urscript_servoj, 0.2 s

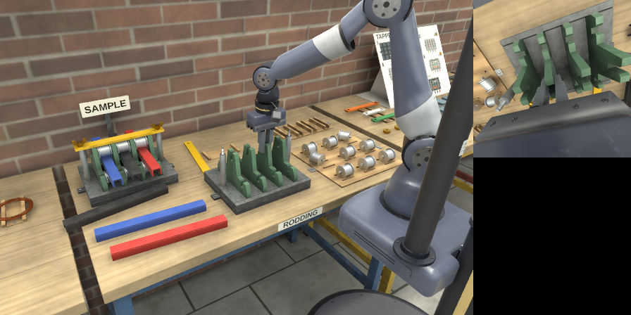R joints -35 30 91 0 59 35, 414 245 120, 0 0 -100, 0 100 0, 14. Torso joints 484. Base. Camera -373 806 633, 75 -44 -50, -51 -86 0
servoj([-0.6043, 0.5245, 1.5895, 0.0010, 1.0263, 0.6083])
rq_move(223)
set_torso([0.484])
set_base([0.000, 0.000, 0.0000])

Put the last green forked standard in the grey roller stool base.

servoj([-0.6027, 0.5192, 1.5839, 0.0037, 1.0404, 0.6061])
rq_move(255)
set_base([0.000, 0.000, 0.0002])
